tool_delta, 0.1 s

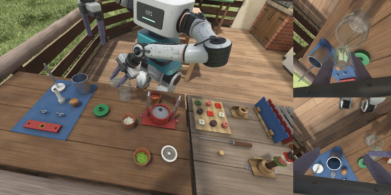R -255 337 730, 0 100 0, 71 0 -70, 128. L -150 516 578, -56 82 8, 59 46 -66, 47. Base. Camera 670, 4 74 67, 100 -6 0

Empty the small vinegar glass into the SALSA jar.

R500500500 L502501501507486505485 B500500500
